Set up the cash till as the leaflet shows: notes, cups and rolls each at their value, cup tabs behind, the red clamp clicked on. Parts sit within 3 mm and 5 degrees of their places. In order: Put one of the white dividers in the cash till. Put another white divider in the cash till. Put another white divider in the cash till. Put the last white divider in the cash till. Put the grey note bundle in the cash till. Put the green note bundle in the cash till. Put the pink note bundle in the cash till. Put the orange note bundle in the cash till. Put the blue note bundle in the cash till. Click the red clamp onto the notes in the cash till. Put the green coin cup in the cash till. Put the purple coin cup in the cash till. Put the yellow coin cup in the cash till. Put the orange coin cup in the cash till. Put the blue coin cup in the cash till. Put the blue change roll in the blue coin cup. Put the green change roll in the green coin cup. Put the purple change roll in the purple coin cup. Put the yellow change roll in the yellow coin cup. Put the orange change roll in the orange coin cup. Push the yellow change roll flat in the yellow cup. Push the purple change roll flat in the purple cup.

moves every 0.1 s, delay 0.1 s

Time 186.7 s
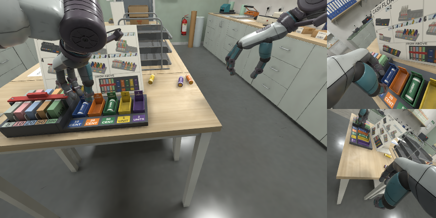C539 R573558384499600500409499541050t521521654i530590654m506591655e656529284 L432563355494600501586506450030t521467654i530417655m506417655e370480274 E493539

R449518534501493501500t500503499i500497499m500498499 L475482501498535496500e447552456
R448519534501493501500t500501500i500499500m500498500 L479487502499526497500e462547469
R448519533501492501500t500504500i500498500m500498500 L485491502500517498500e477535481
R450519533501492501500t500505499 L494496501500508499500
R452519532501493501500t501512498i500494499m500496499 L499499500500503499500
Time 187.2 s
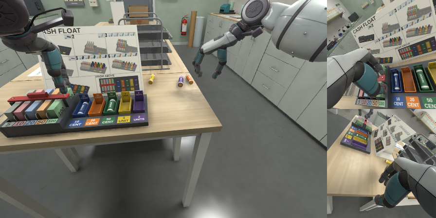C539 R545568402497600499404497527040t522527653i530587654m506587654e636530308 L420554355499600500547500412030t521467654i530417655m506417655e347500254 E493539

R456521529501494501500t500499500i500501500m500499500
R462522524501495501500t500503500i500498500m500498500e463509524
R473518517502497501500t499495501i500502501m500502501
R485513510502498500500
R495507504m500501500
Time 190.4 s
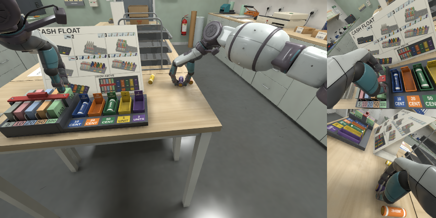C539 R522587417495600500401495516023t521537654i530580655m506580655e613540324 L420554355500600500545500411030t521467654i530417655m506417655e346502253 E493539

Rt502522492i500485495m500493496
R499501500t502524492i499485495m500492497
R498498499500499500500i499486496
R497493497
R491486490498499500500e499490501
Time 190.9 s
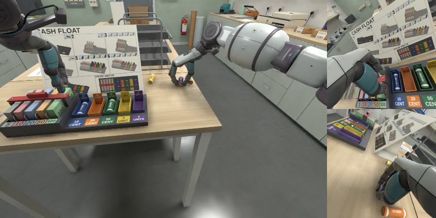C539 R522587417495600499401495515020t521538653i530578654m505579654e613540324 L420554355499600500545500411030t521467654i530417655m506417655e346502253 E493539

R484477481495497501500e498487500
R475472471493495501500e494488503
R468472462491494501500e492490504
R463474458489494501500e490490505
R461475456488494501500e486491507
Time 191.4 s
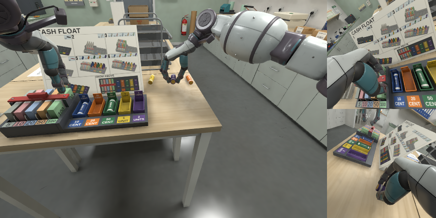C539 R510575402494599487400495509020t521538653i530578654m505579654e611535325 L420554355499600500545500411030t521467654i530417655m506417655e346502253 E493539

R461476455488493500500e483492508
R461474455488493500500e482491508
R462478455488493500500e480494509
R461483455488493500500e480497508
R464493460489494500500e480500508
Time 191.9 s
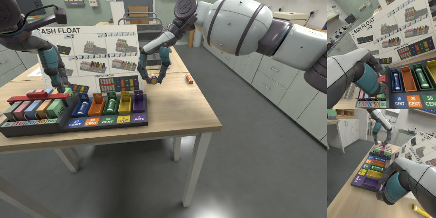C539 R489562377498594466400496497020t521538653i530578654m505579654e603530329 L420554355499600499545500411030t521467654i530417655m506417655e346502253 E493539

R470507466491495499500
R479516475493497499500
R487518484495498500500
R494513492
R498505497
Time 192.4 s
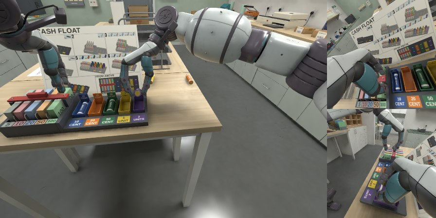C539 R477567362502589454401497490020t521538653i530578654m505579654e595534332 L420554355499600499545500411030t521467654i530417655m506417655e346502253 E493539

hold
hold
hold
R499504501499500500500
R499509501498500500500
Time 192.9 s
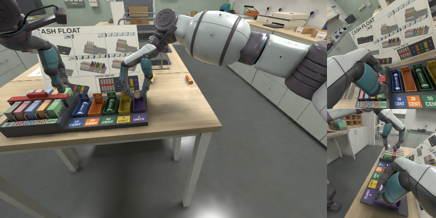C539 R477568362501589454401496491020t521538653i530578654m505579654e595535332 L420554355500600500545500411030t521467654i530417655m506417655e346502253 E493539

R499516501498500500500e498507501
R500518501498500500500e498507501
R500515501
R501509501
R501504500
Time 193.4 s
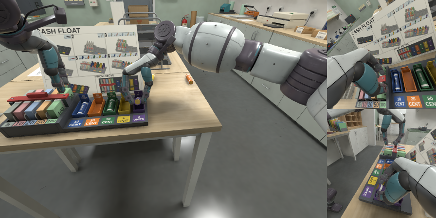C539 R477576362501587451401496491020t521538653i530578654m505579654e594539332 L420554355499600500545500411030t521467654i530417655m506417655e346502253 E493539

hold
hold
hold
R500500500t501511497i500493498m501496499
Rt499500500i500499500m500499500
Rt500499500i500501500m500501500
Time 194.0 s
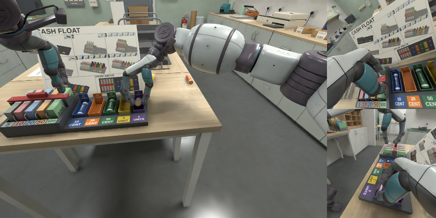C539 R477576362501587451401496491021t521538653i530578654m506579654e594539332 L420554355500600500545500411030t521467654i530417655m506417655e346502253 E493539

hold
Rt500500499i500501500m500502500
Ri500501500m500502500
Rt500497500i500503500m500504500
Rm500502500
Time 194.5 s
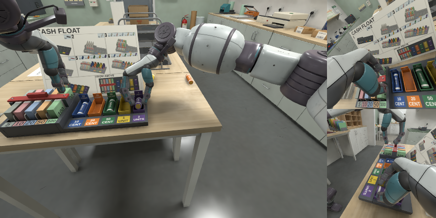C539 R477576362501587451401496491025t521536653i530580655m505582654e594539333 L420554355499600500545500411030t521467654i530417655m506417655e346502253 E493539

hold
Rt501498500i500501500
R500499495503500501500t501499500
R501498487510500503500
R502497480515501505500
R502497476517501505500e531492487
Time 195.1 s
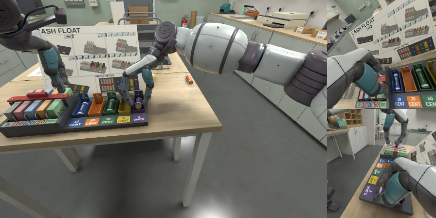C539 R477576360500590457401495490030t521533653i530583655m505584654e598539331 L420554355500600499545500411030t521467654i530417655m506417655e346502253 E493539

R497498479516500505500e525491489
R489498486516500506500e515493493
R486499493516501506500e510496495
R489499497516501506500e510496495
R494501500512500505500e508498496
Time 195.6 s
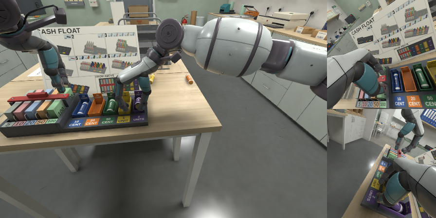C539 R473576352490599486401489489030t521533653i530583655m505583654e609535327 L420554355500600500545500411030t521467654i530417655m506417655e346502253 E493539

R498502503506500502500e502501499
R499501505502500501500
R499502506
R500502505
R500502504
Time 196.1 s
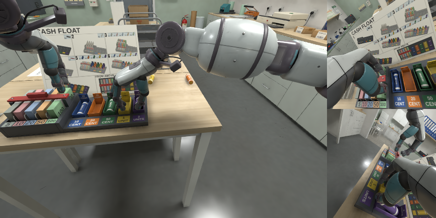C539 R471576354486599498402486488030t522533653i530583655m505583654e610535326 L420554355500600500545500411030t521467654i530417655m506417655e346502253 E493539

R500501503
hold
hold
hold
R500495502t500498500i500502500m500502500 L495495499e497507498
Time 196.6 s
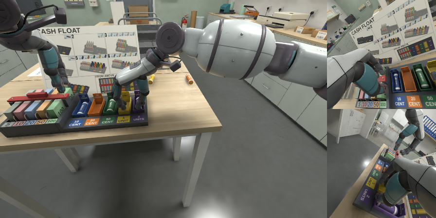C539 R471576356486599497402486488030t522533653i530583655m505583654e610536326 L420554355499600500545500411030t521467654i530417655m506417655e346502253 E493539

R502489507 L488489499e494514496
R505481518500501499500 L478481498e490522492
R510477529500503499500 L470475496e488527489
R517476542500504498500 L466472496e489525488
R524478551500504498500e496489501 L468472496e492514487
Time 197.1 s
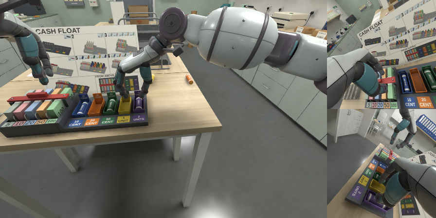C539 R475568365487599498401487491034t522531653i530585655m505585654e609533326 L409545354500600500545500411030t521467654i530417655m506417655e342510250 E493539

R529482556500504498500e496491501 L476478497
R532485557500505498500e494492502 L485486498
R532488558501505498500e489494505 L492494500
R529491558501505497500e486494505
R523500558501505497500e478497509
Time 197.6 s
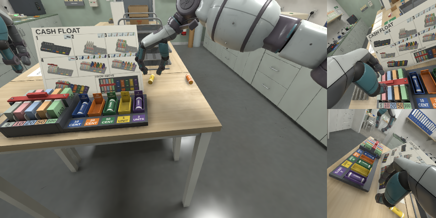C539 R490560396489599498401489498034t522531653i530585655m505585654e605529328 L400536353500600499545500411030t521467654i530417655m506417655e339514244 E493539

R516509559501505497500e469500512 L500500500
R505520558501505497500e459505515
R493527555501505497500e449506516
R481529548501505497500e442506515
R474524540502505497500e439504513
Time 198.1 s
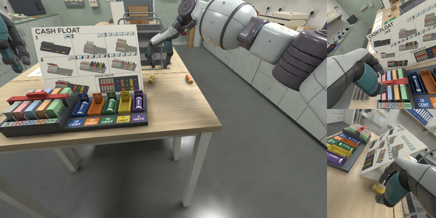C539 R494567426493600498401493507034t522531653i530585655m505585654e586530335 L400536352499600499545500411030t521467654i530417655m506417655e339514244 E493539

R475518528e449503507
R481512516502502498500
R490506508
hold
hold
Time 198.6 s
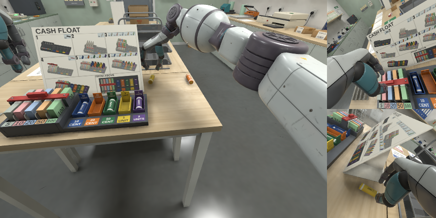C539 R485574437495600499401496511034t522531653i530585655m505585654e562531339 L400536352500600499545500411030t521467654i530417655m506417655e340514244 E493539

hold
hold
hold
R499500500
R498500500
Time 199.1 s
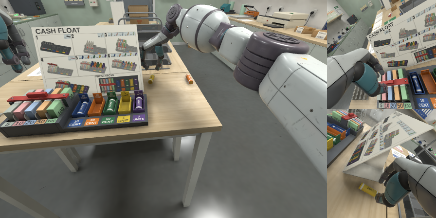C539 R485575437496600500401496511034t522531653i530585655m505585654e562531339 L400536352500600499545500411030t521467654i530417655m506417655e339514244 E493539

hold
hold
hold
R501507500
R502514500
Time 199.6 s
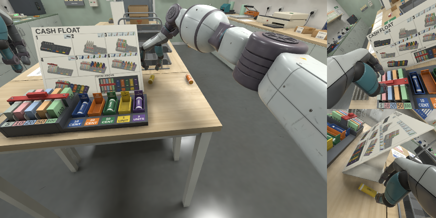C539 R484575437496600500401496511034t522531653i530585655m505585654e562531339 L400536352500600499545500411030t521467654i530417655m506417655e339514244 E493539

R501522500
R500525500
R500523500
R501516500500501501500
R500508500
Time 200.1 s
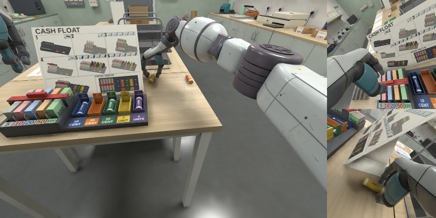C539 R485586437495600500401495512034t522531653i530585655m505585654e563537339 L400536352500600499545500411030t521467654i530417655m506417655e339514244 E493539

R501503500500500500500
hold
hold
Rt500501501i500498500m500498500
Rt500504500i500495500m500495500
Rt500504500i500495500
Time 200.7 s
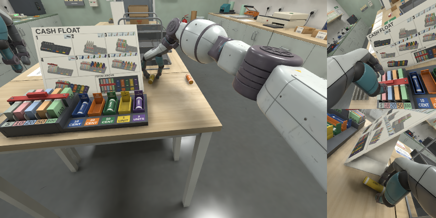C539 R485587437495600500401495512033t522531653i530585655m505585654e564539339 L400536352500600499545500411030t521467654i530417655m506417655e339514245 E493539

Rt500505500i500495500m500495500
R499502500i500495500m500495500
Rt500504500i500499500m500495500
Rt500505500i500501500m500495500
Rt500503500m501500500
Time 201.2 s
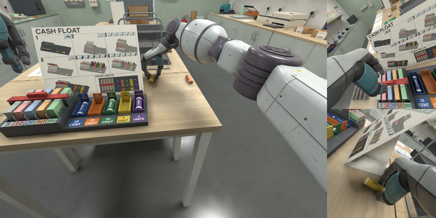C539 R485587437495600500401495512022t522535654i530578655m505577655e564538339 L400536352500600499545500411030t521467654i530417655m506417655e339514245 E493539

Rt500509497i500493498m501497498
Rt501517494i500487496m501494497
R500501500t502524492i500484495m500491496
R501497499500501500500t502523493m500492497
R503492496500503500500e516493498
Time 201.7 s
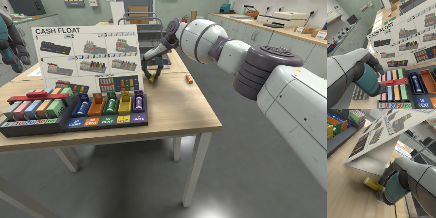C539 R485587437495600500401495512018t522538653i530576654m506576654e564538339 L400536352500600499545500411030t521467654i530417655m506417655e339514244 E493539

R508485489501508500500e539488495
R513481480502513500500e559485490
R516480473503518500500 L501499499
R517483468503522499500
R516485465503523499500
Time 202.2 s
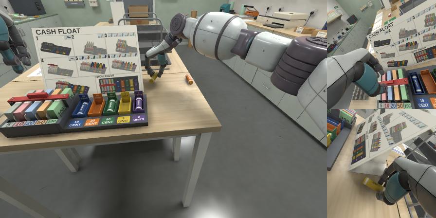C539 R490580428498600504406496534018t522538653i530576654m506576654e586533335 L400537353500600499545500411030t521467654i530417655m506417655e339514244 E493539

R512486464503524499500e547466478
R508486464503525498500e532460481
R506487464503525498500e522464483
R503486463502527497500e514481489
R499487462501530496500e504500498
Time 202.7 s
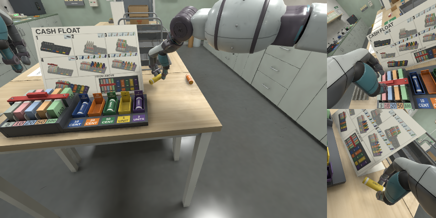C539 R496573409505599510431496572018t522538653i530576654m506576654e608514324 L400536353500600499545500411030t521467654i530417655m506417655e339514244 E493539

R494485462502532496500e490500505
R487483460502535495500e473484509
R481480457502539493500
R476481457500541492500
R472482461499541492500e426470515
